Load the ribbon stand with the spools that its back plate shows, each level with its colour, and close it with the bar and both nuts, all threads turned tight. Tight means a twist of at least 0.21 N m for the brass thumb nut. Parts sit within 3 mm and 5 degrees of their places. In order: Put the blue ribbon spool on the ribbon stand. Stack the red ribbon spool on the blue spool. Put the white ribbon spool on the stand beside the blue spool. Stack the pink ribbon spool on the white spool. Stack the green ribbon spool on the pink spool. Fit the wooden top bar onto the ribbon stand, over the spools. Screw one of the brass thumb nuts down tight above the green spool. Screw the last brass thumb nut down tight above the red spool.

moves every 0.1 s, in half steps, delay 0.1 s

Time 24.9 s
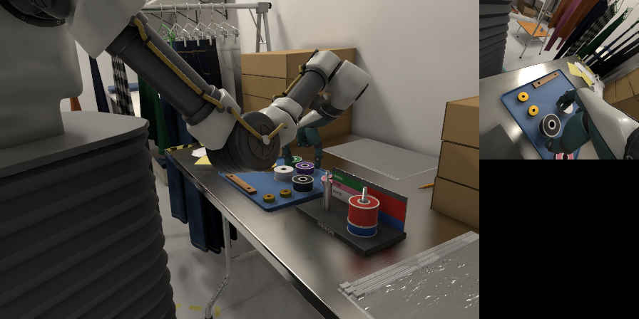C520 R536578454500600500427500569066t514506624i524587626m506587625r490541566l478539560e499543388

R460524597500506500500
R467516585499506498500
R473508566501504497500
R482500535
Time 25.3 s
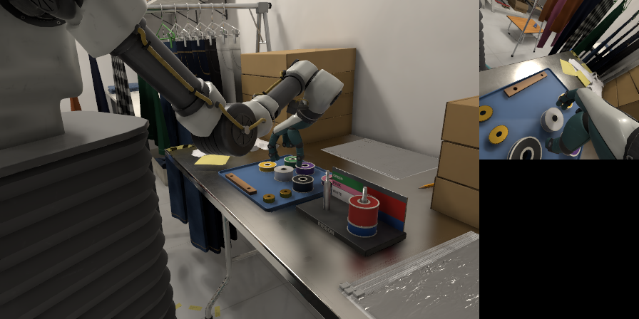C520 R530582472500600500430500571066t514506624i524587626m506587625r490541566l478539560e492539404

hold
R497496499
hold
hold
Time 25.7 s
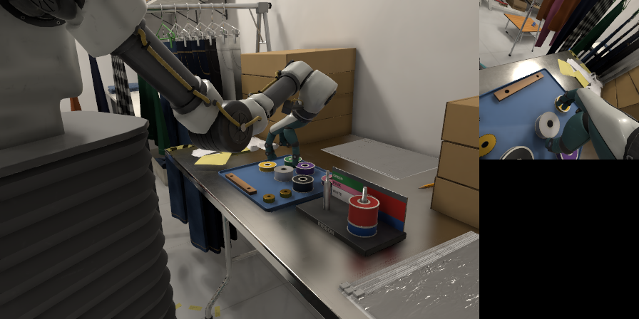C520 R529583474500600500430500571066t514506624i524587626m506587625r490541566l478539560e491539404

R500514500
R502530499
R501534497
R499530498t501505500i500495500m500495500
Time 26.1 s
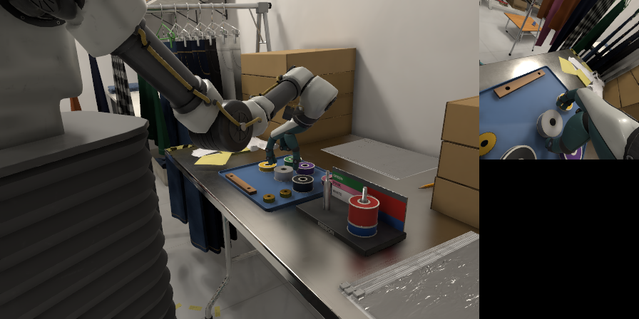C520 R529588474500600500430500571066t514506624i524587626m506587625r490541566l478539560e492539405

R497520499i500490500
R496510499t500505500i500496500m500495500
Rt500504500i500496500m500495500
Rt500504500
